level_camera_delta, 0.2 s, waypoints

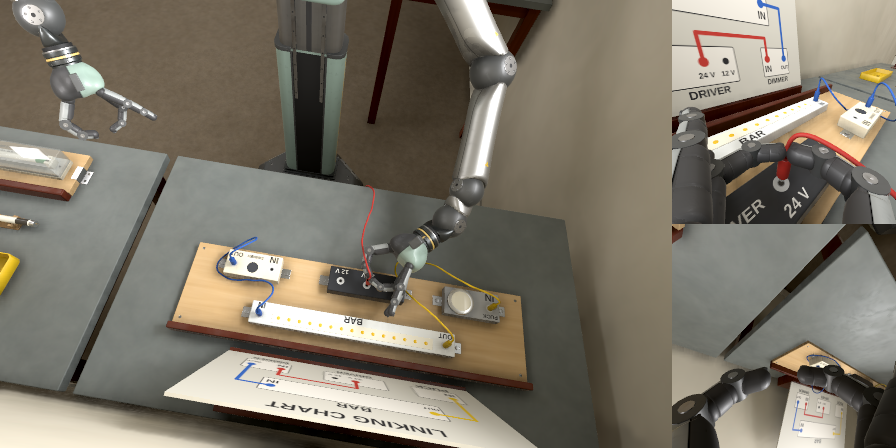R -463 659 540, 24 84 -49, 82 10 57, 22, tips 0 -21 129, 23 103 129, 0 19 131, -23 103 129. L 121 772 257, -80 18 -57, -58 -3 81, 0, tips 0 12 129, 23 -84 143, 0 -6 131, -23 -78 145. Base. Camera 1722, 6 89 46, 100 -6 0

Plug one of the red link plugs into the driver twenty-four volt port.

R500500500500500500501t500500500i500500500m500500500r500500500 L500501501499500501500t500489492i500495497m500517489r500500500 B500500500
